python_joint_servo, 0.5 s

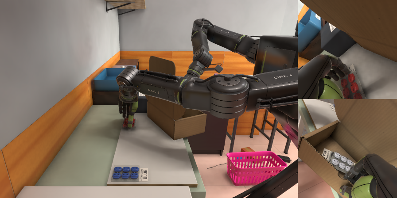R joints 117 45 -125 134 -124 47 -110, 388 -97 67, 0 -1 -100, 82 57 0, 0, tips 16 39 124, 20 53 125, 4 52 126, -12 49 121, -27 49 109. L joints 80 6 -76 44 101 -65 -59, 612 -35 36, 11 0 -99, -4 100 -1, 68, tips 15 -1 124, 21 -83 125, 4 -85 125, -13 -84 122, -28 -90 109. Torso joints 374. Base. Camera 548 682 384, -1 -94 -34, -100 1 1
right.servo_j([2.040, 0.782, -2.176, 2.345, -2.173, 0.819, -1.925])
right.gripper.move(0.000)
right.move_thumb(0.016, 0.039, 0.124)
right.move_index(0.020, 0.053, 0.125)
right.move_middle(0.004, 0.052, 0.126)
right.move_ring(-0.012, 0.049, 0.121)
right.move_little(-0.027, 0.049, 0.109)
left.servo_j([1.391, 0.098, -1.325, 0.762, 1.767, -1.127, -1.035])
left.gripper.move(0.068)
left.move_thumb(0.015, -0.001, 0.124)
left.move_index(0.021, -0.083, 0.125)
left.move_middle(0.004, -0.085, 0.125)
left.move_ring(-0.013, -0.084, 0.122)
left.move_little(-0.028, -0.090, 0.109)
torso.move(0.374)
base.move(0.000, 0.000, 0.000)

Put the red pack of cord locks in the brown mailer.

right.servo_j([1.989, 0.672, -2.108, 2.300, -2.202, 0.958, -1.705])
right.move_thumb(0.015, 0.057, 0.117)
right.move_index(0.020, 0.040, 0.121)
right.move_middle(0.004, 0.051, 0.125)
right.move_ring(-0.012, 0.048, 0.120)
left.servo_j([1.421, 0.350, -1.295, 0.954, 1.815, -1.228, -1.059])
left.gripper.move(0.051)
left.move_thumb(0.016, -0.023, 0.124)
left.move_index(0.021, -0.074, 0.125)
left.move_middle(0.004, -0.079, 0.124)
left.move_ring(-0.013, -0.082, 0.122)
left.move_little(-0.028, -0.089, 0.109)
